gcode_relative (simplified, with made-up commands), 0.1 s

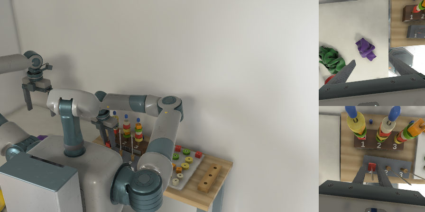R 530 181 76, 17 -3 -99, -16 -99 0, 37. L 446 495 229, 0 0 -100, 0 -100 0, 128. Base. Camera -693 -616 1090, 80 35 -49, 40 -91 1

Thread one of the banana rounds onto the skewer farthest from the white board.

T1 G91 G1 X-0.1 Y0.0 Z20.9 A0.0 B-0.2 C1.3 S37.2
